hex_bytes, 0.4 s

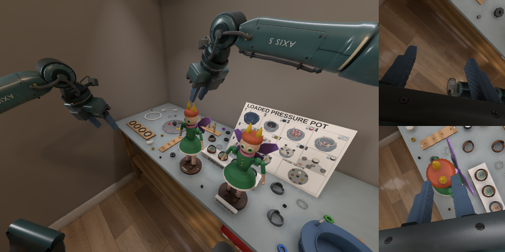R 26 153 427, -27 86 43, 85 0 53, 26. L -316 257 404, 8 95 31, 97 -1 -23, 67. Base. Camera 1287, 0 54 84, 100 0 0

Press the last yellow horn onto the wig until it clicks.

4BAA1457E866899781C4980080080080080080063A800800800
